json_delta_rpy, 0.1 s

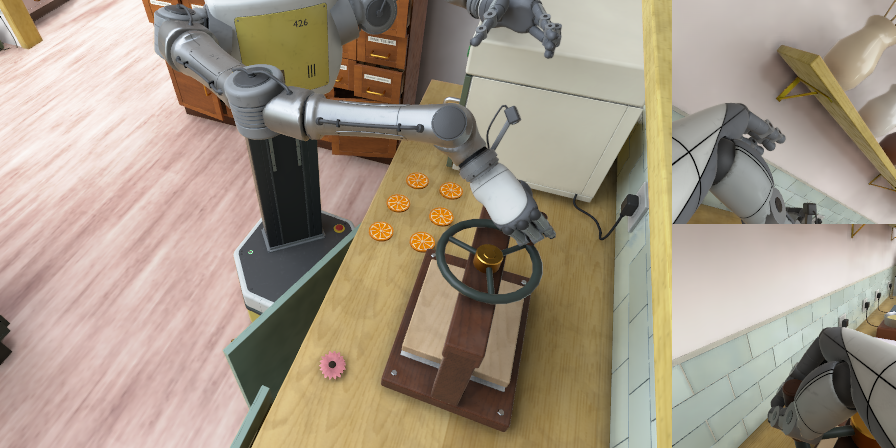R 806 270 1200, 32 63 -71, 94 -30 16, 0, tips 17 38 134, 19 50 134, 7 49 64, -11 46 60. L 531 320 1396, 81 -58 -9, -59 -80 -11, 104, tips 9 10 133, 25 -112 135, 6 -113 135, -11 -113 131. Camera 1166 -206 1801, -62 19 -76, 32 95 -2

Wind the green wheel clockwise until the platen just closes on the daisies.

{"right": {"position": {"x": 19.7, "y": -19.0, "z": -1.0}}, "left": {"position": {"x": -0.3, "y": 0.8, "z": -0.1}}}
